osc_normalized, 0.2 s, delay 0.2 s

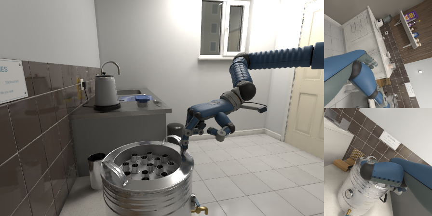R 551 -803 323, 25 -27 -93, 69 -62 36, 0, tips 103 83 94, 38 118 200, 9 65 103, -18 60 94. L 583 83 437, 15 -99 7, -95 -13 29, 154, tips 26 17 196, 37 -167 199, 7 -168 200, -22 -169 194. Camera 1142 -565 620, -81 -54 -22, -55 84 -2

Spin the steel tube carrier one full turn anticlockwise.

[-0.027, -0.179, -0.006, -0.027, -0.018, -0.045, 1.00, 0.000, 0.000, 0.000, -0.013, -0.025, 0.003, 0.000, 0.000, 0.000, 0.000, 0.000, 0.000, 0.000, -0.001, 0.000, 0.000, 0.000, 0.000, -1.00, 0.000, 0.000, 0.000, 0.000, 0.000, 0.000, 0.000, 0.000, 0.000, 0.000, 0.000, 0.000]
